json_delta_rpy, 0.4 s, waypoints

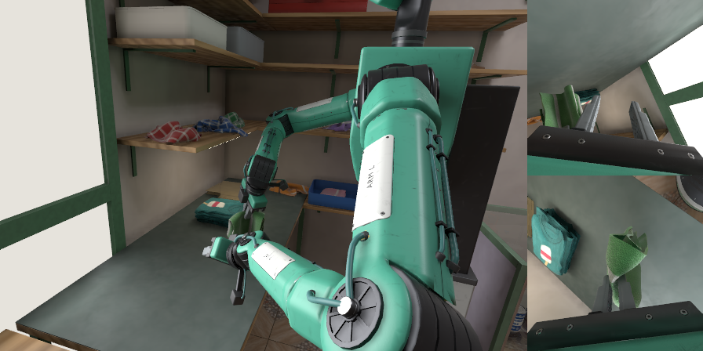R 462 -18 981, 35 -32 -88, -65 60 -47, 10. L 439 235 966, 74 -47 -48, 67 55 50, 46. Base. Camera 107 832 1387, 32 -90 -28, -94 -35 5

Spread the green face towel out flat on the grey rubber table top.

{"right": {"position": {"x": 6.4, "y": -9.6, "z": 13.1}, "rotation": {"roll": -1.6, "pitch": -1.9, "yaw": 12.6}, "grip": 0.07}, "left": {"position": {"x": 0.9, "y": -0.4, "z": -0.5}}}
